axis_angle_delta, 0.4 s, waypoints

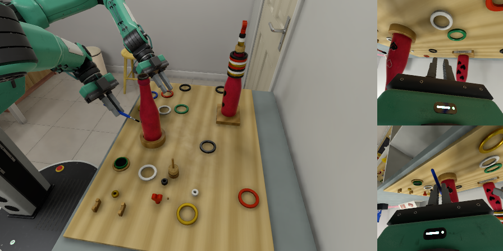R 487 51 101, 58 -33 -74, 50 87 1, 8. L 635 177 120, 60 -51 -61, 65 76 -1, 16. Base. Camera 763 -465 542, -5 73 -69, 100 8 1

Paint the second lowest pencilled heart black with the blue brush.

right position: 0.5 0.2 -0.4; rotation: -0.22 0.81 -0.54 0.1; gripper: 0.0
left position: 0.0 0.0 0.0
base: 0.0 0.0 0.0
